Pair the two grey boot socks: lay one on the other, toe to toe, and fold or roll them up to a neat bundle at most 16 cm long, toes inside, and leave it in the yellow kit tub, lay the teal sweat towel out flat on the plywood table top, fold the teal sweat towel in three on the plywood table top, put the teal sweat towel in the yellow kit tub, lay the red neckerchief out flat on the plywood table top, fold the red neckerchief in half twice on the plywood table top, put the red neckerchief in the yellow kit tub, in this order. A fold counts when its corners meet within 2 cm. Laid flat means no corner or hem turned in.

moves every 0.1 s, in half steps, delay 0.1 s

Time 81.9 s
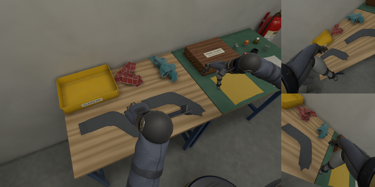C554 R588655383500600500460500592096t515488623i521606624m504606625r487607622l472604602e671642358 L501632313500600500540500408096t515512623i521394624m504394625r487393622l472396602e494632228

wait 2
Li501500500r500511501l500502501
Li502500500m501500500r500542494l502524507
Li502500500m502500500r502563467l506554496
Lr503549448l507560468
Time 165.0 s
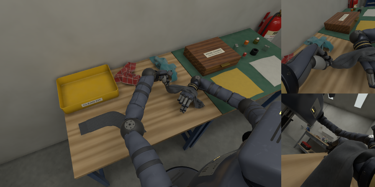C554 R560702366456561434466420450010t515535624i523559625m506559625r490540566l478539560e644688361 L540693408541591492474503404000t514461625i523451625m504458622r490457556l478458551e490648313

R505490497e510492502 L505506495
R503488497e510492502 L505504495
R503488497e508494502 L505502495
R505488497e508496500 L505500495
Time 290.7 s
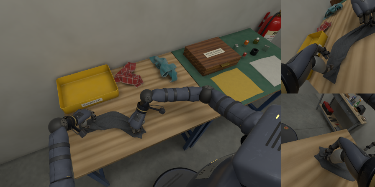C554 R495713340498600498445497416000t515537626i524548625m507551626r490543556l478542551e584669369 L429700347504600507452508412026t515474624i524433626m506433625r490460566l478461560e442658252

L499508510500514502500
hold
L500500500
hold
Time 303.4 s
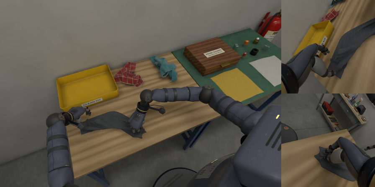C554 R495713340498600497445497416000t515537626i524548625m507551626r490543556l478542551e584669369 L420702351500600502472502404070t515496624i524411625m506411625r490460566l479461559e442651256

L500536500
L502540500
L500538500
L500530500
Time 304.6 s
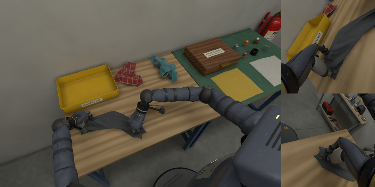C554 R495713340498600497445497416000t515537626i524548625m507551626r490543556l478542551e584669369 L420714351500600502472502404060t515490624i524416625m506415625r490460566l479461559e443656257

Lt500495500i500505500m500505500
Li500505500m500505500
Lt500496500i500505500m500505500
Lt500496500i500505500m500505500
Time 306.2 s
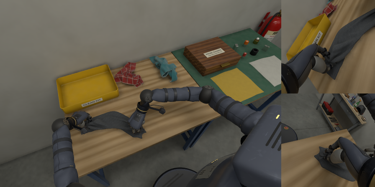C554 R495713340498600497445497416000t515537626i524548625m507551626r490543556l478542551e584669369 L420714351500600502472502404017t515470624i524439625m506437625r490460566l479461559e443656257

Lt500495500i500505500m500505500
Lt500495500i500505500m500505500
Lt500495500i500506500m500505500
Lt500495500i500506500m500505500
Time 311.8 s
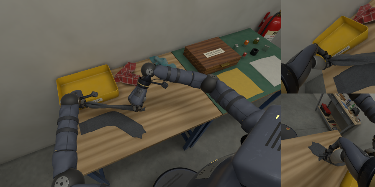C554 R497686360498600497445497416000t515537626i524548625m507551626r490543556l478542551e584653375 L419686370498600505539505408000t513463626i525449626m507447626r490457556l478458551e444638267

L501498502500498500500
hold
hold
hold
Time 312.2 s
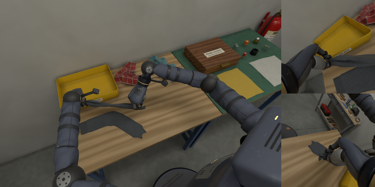C554 R496685361498600497445497416000t515537626i524548625m507551626r490543556l478542551e583653375 L419685371498600505541505409000t513463626i525449626m507447626r490457556l478458551e444638267

R502500500
hold
hold
R500500500
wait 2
R500508502 L502508500
R500518502 L506518501
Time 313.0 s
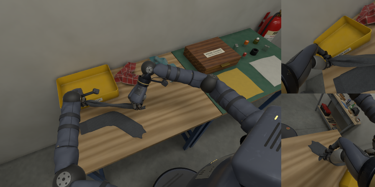C554 R496686361498600497445497416000t515537626i524548625m507551626r490543556l478542551e584653374 L419686371498600505541505409000t513463626i525449626m507447626r490457556l478458551e444639267

R497532503 L509532504
R495540505 L512540503
R494546499 L509546498
R496546491e504520493 L504546491
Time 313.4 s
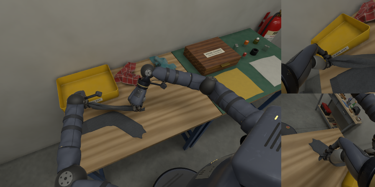C554 R496694362498600497445497416000t514537626i524548625m507551626r490543556l478542551e583657373 L421694372498600505541505409000t513463626i525449626m507447626r490457556l478458551e444642268

R499542481e505516495 L501542480
R499538473 L499538473
R498536467 L498536467
R497532464 L497532464
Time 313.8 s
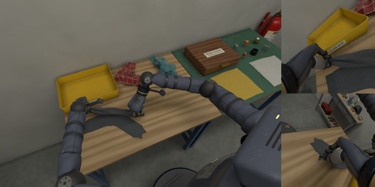C554 R495702357499600497445497416000t514537626i524548625m507551626r490543556l478542551e584662372 L421702366498600505541505409000t513463626i525449626m507447626r490457556l478458551e443646263

R495530464 L497530462
R497528462 L497528462
R498526460 L495526462
R498526460 L495526462
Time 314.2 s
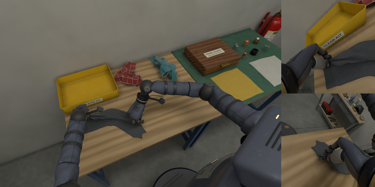C554 R494708349499600497445497416000t514537626i524548625m507551626r490543556l478542551e584666370 L420708358498600505541506409000t513463626i525449626m507447626r490457556l478458551e441648255

R495524464 L497524462
R496520468 L498520467
R498514475 L498514475
R500508485 L498510485
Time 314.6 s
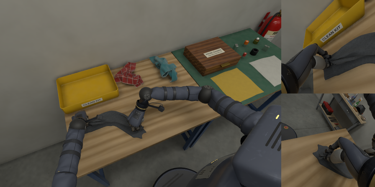C554 R494713342498600498445497416000t514537626i524548625m507551626r490543556l478542551e583669369 L419713351498600505541505409000t513463626i525449626m507447626r490457556l478458551e440649249

R500504494 L500504494
R500502498
hold
hold
R500500498 L497500497
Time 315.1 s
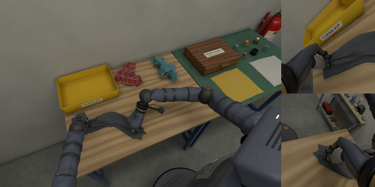C554 R493713341498600498445497416000t514537626i524548625m507551626r490543556l478542551e583669369 L419713350498600505541505409000t513463626i525449626m507447626r490457556l478458551e440649248

R503500497 L493500494
R504500493 L488500489
R504500491 L487500484
R504500491 L487500486
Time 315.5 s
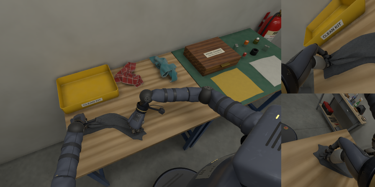C554 R494713340498600497445497416000t514537626i524548625m507551626r490543556l478542551e584670369 L417713348498600505541505409000t513463626i525449626m507447626r490457556l478458551e440649246

R503500495 L492500492
hold
hold
L500500498
hold
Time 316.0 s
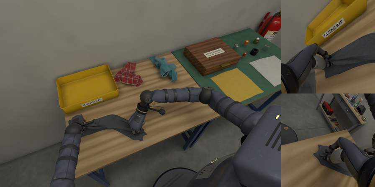C554 R495713339498600497445497416000t514537626i524548625m507551626r490543556l478542551e584670369 L416713347498600505541505409000t513463626i525449626m507447626r490457556l478458551e439649245

R500500498
hold
Lm499509495
Rt502513495i499499499m499497497r500500501l501499501 Lt503487495i498504499m499503497r500501501l500500501
Rt501496499i501514502m500513500r500499504l501498503 Lt502505498i500488501m500488499r500500504l501503503
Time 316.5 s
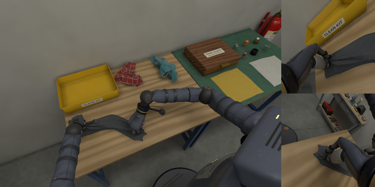C554 R495713339498600497445497416000t514537626i524548625m507551626r490543556l478542551e584670369 L416713347498600505541505409000t514463626i525449626m507446626r490457556l478458551e439649245

Rt501481499i502528501m499526499r500498508l501497506 Lt501520499i500477500m500477499r500501506l501502505
Rt501476499i500530500r500498507l501498506 Lt501524500i500477500r500502508l501502507
Rt500482499i499519498m499516499l500499504 Lt500518500i498486499m500485500
Rt500492500i498509499r500500502l500500503 Li499491499l500500503
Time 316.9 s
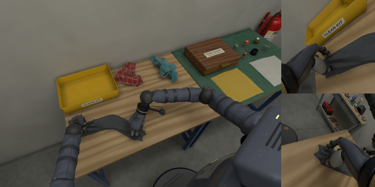C554 R495713339498600497445497416045t515516624i525577626m506577625r490540564l479539558e584670369 L416714347498600505541505409045t515484625i524425626m507423625r490460565l479461558e439649245

Rm500503500r500500502 Lt500502500r500500501
Lr500500501
hold
hold
hold
L500500500
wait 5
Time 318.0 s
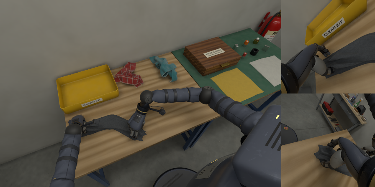C554 R495713339498600497445497416051t515514625i523579626m506579625r490540566l479539560e584670369 L416714347498600505541505409051t515486625i524420625m507420625r490460566l479461559e439649245

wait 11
R502490500 L500490500
R502478500 L500478500t500502500i500498500m500498500
R505462505500504500500e507478512 L505462497500502500500m500497500e496478493
R512450509500508500500e516472518 L512452495500504500500t500502500i500498500
R526448521500516500500 L524454487500510502500
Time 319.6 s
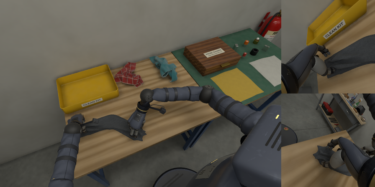C554 R495708340498600498444497417051t515514625i523579626m506580625r490540566l479539560e586666371 L417708347498600505540505408054t515488625i524419625m507418625r490460566l479461559e439645243

R541458535500524500500 L534466480499518504500
R550464546500530500500 L541474475499522504500
R556470549500534500500 L548480473500524502500
R559472550500536500500 L551484472500526502500
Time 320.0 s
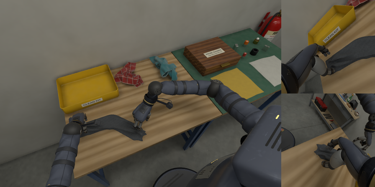C554 R504699347498600498429497429051t515514625i523579626m506580625r490540566l479539560e600663376 L424701342496600505528506404055t515488625i524418625m507418625r490460566l479461559e438643236

R559472550498536500500 L549486471499526504500
R559472550498536500500e582480511 L549484471499526504500
R558472550500536500500e579476508 L549484471500526502500
R557472552500536500500e576476503 L551484472500526502500
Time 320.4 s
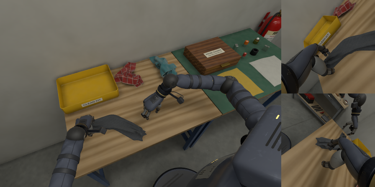C554 R517693358497600498413496451051t515514625i523579626m506580625r490540566l479539560e617659379 L435698336494600506508506401055t515488625i524418625m507418625r490460566l479461559e439642229

R557472552500536500500 L549484471499526504500
R557470552500536500500 L549484471499526504500
R558472550500534498500 L549484471500526502500
R556472549500534498500 L547486471500524502500
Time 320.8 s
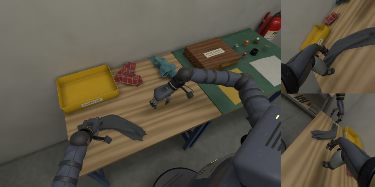C554 R529687370496600499403496476051t515514625i523579626m506580625r490540566l479539560e633654378 L445694330492599507489506401055t515488625i524418625m507418625r490460566l479461559e439641223

R552474546500532500500 L544486472498524501500
R543480536500526500500 L536490478498518501500
R529488524500518500500 L526492488500512502500
R515494514 L512496495500508500500
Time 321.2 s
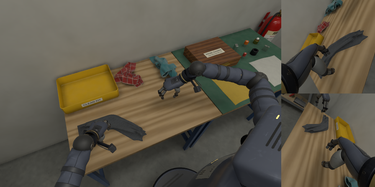C554 R539682378496600500400496497051t515514625i523579626m506580625r490540566l479539560e643651376 L454692325491599507474505404055t515488625i524418625m507418625r490460566l479461559e440640220

R503498505500502498500
hold
hold
L514498503t500499500i500502500m500502500
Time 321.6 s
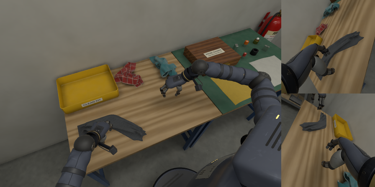C554 R540681379497600500400497500051t515514625i523579626m506580625r490540566l479539560e643651376 L455691325492599507471505404055t515488625i524418625m507418625r490460566l479461559e440640220

L531496508500504502500t500496500
L552496513501508502500t500499500i500501500m500501500e496494524
L571498520501512502500m500501500e494492533
L581504523501512502500
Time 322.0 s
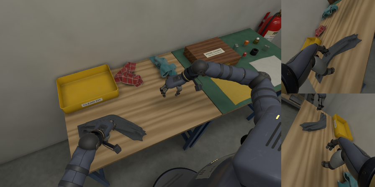C554 R540681379497600500400497500051t515514625i523579626m506580625r490540566l479539560e643651376 L463691327491599508468505405052t515486625i524420625m507419625r490460566l479461559e439639225

L587512524502512500500
L585522524500514500500
L583530523501514502500
L575538521501514502500
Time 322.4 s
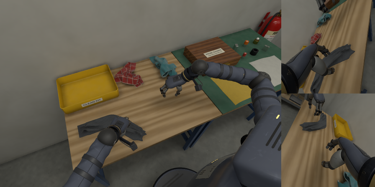C554 R540681379497600500400497499051t515514625i523579626m506580625r490540566l479539560e643651376 L480694332490599510459505409052t515487625i524419625m507420625r490460566l479461559e438642237

L568542517502512500500
L550534513502508500500
L533524508502506500500
L516512504
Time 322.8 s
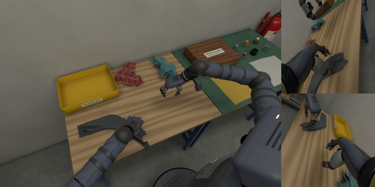C554 R540681379497600500400497499051t515514625i523579626m506580625r490540566l479539560e643651376 L493702336490599511452505413052t515487625i524419625m507420625r490460566l479461559e439647246

hold
hold
L498506500
L500516500
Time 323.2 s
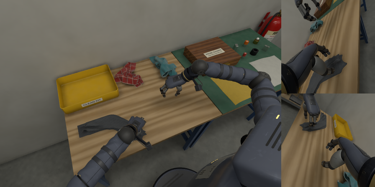C554 R540681379497600500400497499051t515514625i523579626m506580625r490540566l479539560e643651376 L494703336490599512451506413052t515487625i524419625m507420625r490460566l479461559e439648246

L500528500
L500536500
L500540500e501512502
L500538498
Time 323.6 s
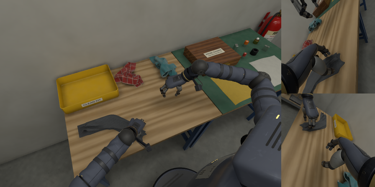C554 R540681379497600500400497499051t515514625i523579626m506580625r490540566l479539560e643651376 L494710336490599512451505413052t515487625i524419625m507420625r490460566l479461559e440651246

L500530500
L500520500
L500512498
hold
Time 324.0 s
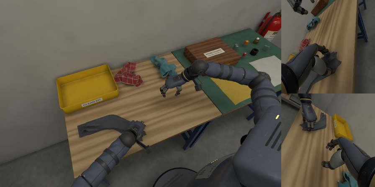C554 R540681379497600500400497499051t515514625i523579626m506580625r490540566l479539560e643651376 L494715336490599512451506413052t515487625i524419625m507420625r490460566l479461559e440653247

hold
Lt501496500i500504500m500505500
Li500505500
Lt501496500i500505500m500505500
Lt501495500i500505500m500505500
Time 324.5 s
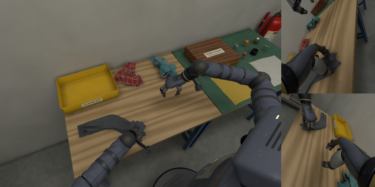C554 R540681379497600500400497499051t515514625i523579626m506580625r490540566l479539560e643651376 L494715336490599512451505413046t514485625i524423626m506424625r490460566l479461559e440653247

Li500505500m500505500
Lt500495500i500505500m500505500
Lt500494500i500506500m500506500
Li500505500m500506500
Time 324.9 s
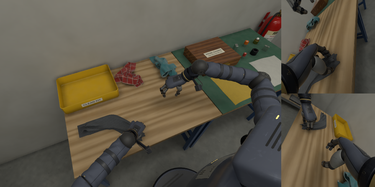C554 R540681379497600500400497499051t515514625i523579626m506580625r490540566l479539560e643651376 L494715336490599512451505413037t514481625i524430626m506430626r490460566l479461559e440653247

Lt501494500i500506500m500506500
Lt501494500i500506500m500506500
Lt501493500i500506500m500506500
Lt500493500i500506500m500506500
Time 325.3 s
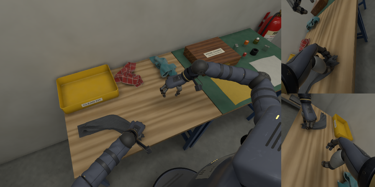C554 R540681379497600500400497499051t515514625i523579626m506580625r490540566l479539560e643651376 L494715336490599512451505413023t515476625i524437626m506437626r490460566l479461559e440653247

Lt500493500i500506500m500506500
Lt500493500i500506500m500506500
Lt500492499i500506499m500506499
Lt501492499i500507499m500506499
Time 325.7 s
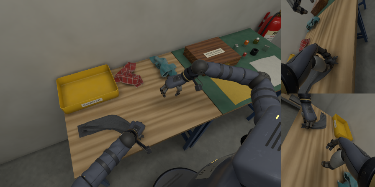C554 R540681379497600500400497499051t515514625i523579626m506580625r490540566l479539560e643651376 L494715336490599512451505413009t514468625i524444626m507444626r490460566l479461559e440653247

Lt501492499m500506499
Lt501492499i499505499m500506499
Lt501497499i499506499m499507499
Lt501491498i499504499m499504498
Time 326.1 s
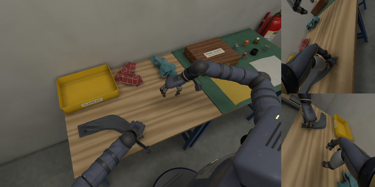C554 R540681379497600500400497499051t515514625i523579626m506580625r490540566l479539560e643651376 L495715336490599512451506413004t515466626i525448626m507448626r490460566l479461559e440653247

Lt501484496i498506498m499507497r500500498l500500498
L498502500t502478493i497508497m499508495r500500497
Lm499509495r500500497l501500497
Lt502479493r500500497
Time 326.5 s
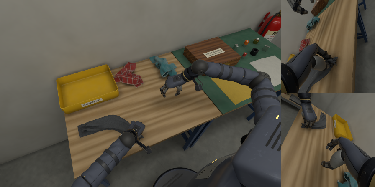C554 R540681379497600500400497499051t515514625i523579626m506580625r490540566l479539560e643651376 L494715336490599512451506413002t514466626i524449626m507449626r490460563l479461557e440653246

Lr500500497l501499497
Lr500500497
Lr500500497l500500498
Lr500499497l500500498
Ll500500498
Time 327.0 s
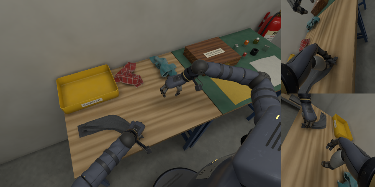C554 R540681379497600500400497499051t515514625i523579626m506580625r490540566l479539560e643651376 L494715336490599512451506413002t514466626i524449626m507449626r490460559l479460553e440653246

Lr500499498l500499498
hold
Lr499499499l500499499
Lr499499499l500499499
hold
Lr500499499
hold
hold
L500504500
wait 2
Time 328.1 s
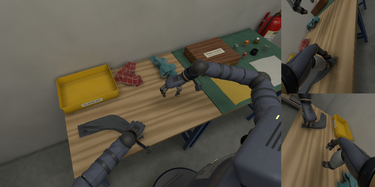C554 R540681379497600500400497499051t515514625i523579626m506580625r490540566l479539560e643651376 L494715336490599512451506413002t514466626i524449626m507449626r490457556l478459551e440653246

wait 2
L496496501497500495500
L489486503492498490500
L482472506488496482500
L478460507484494475500
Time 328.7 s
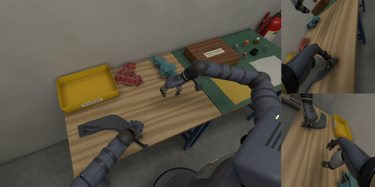C554 R540681379497600500400497499051t515514625i523579626m506580625r490540566l479539560e643651376 L493712336497600507453505412002t514466626i524449626m507449626r490457556l478459551e440650246

L473458510483492469500
L468462511484488467500
L465468510486486467500
L463474509486486467500
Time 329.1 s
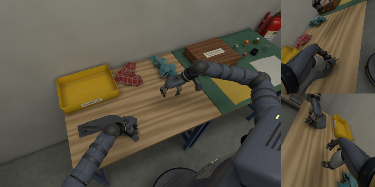C554 R540681379497600500400497499051t515514625i523579626m506580625r490540566l479539560e643651376 L487704338520598496461504408002t514466626i524449626m507449626r490457556l478459551e439647245

L461478509486486466500
L461480509488486466500
L460484511490484466500
L458486510489482468500
